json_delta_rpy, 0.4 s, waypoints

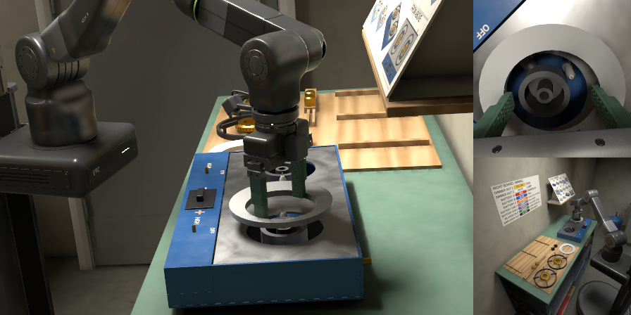R 667 -335 934, -1 1 -100, 29 96 0, 91. Base. Camera 1037 -1394 1416, -36 87 -34, 93 35 -8

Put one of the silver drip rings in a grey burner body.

{"arm": {"position": {"x": 8.8, "y": -16.1, "z": -9.7}, "rotation": {"roll": -0.3, "pitch": -0.9, "yaw": 0.0}, "grip": 1.00}, "base": {"forward": 0.0, "left": 0.2, "turn_left": 0.0}}
